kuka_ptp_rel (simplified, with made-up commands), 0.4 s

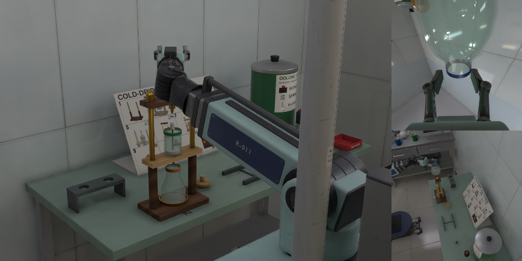R joints -3 104 15 15 -89 -42 80, 697 -122 499, 76 -63 17, 64 77 0, 60. Torso joints 684. Base. Camera -512 799 791, 72 -60 -33, -64 -77 0

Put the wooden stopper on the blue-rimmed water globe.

PTP_REL {A1 10.33, A2 9.49, A3 6.6, A4 6.6, A5 41.46, A6 -3.69, A7 -42.86}
GRIP(43.1)
